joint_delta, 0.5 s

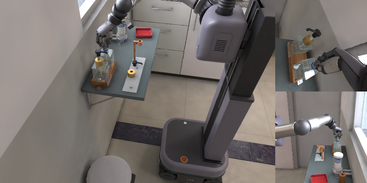R joints 109 28 78 97 80 56 -138, 542 62 143, 4 -3 -100, 84 55 2, 3, tips 13 31 105, 20 44 105, 5 49 105, -9 36 47. Torso joints 729. Base. Camera 249 934 742, 11 -70 -70, -99 -17 1

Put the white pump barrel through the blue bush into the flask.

R500501499501500499501507t500496500i500504500m500505500r500499500 B500500500
